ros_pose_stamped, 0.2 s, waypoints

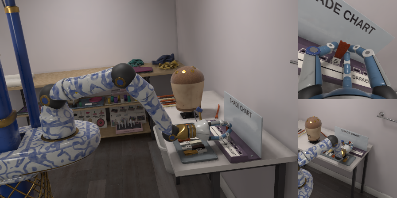R 769 -169 87, 99 -10 -4, -10 -99 -3, 22, tips 0 -35 146, 10 5 147, -10 5 147. Camera 229 -1185 578, 19 94 -29, 97 -22 -8
pose: {position: {x: 0.7695, y: -0.1685, z: 0.0871}, orientation: {x: 0.718, y: -0.048, z: 0.694, w: 0.026}}
gripper: {position: 0.0223}
thumb: {thumb_x: 0.0000, thumb_y: -0.0347, thumb_z: 0.1464}
index: {index_x: 0.0102, index_y: 0.0047, index_z: 0.1468}
middle: {middle_x: -0.0104, middle_y: 0.0049, middle_z: 0.1466}

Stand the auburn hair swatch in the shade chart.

pose: {position: {x: 0.7695, y: -0.1685, z: 0.0873}, orientation: {x: 0.718, y: -0.048, z: 0.694, w: 0.026}}
gripper: {position: 0.0250}
thumb: {thumb_x: 0.0000, thumb_y: -0.0397, thumb_z: 0.1464}
index: {index_x: 0.0097, index_y: 0.0040, index_z: 0.1467}
middle: {middle_x: -0.0109, middle_y: 0.0040, middle_z: 0.1466}
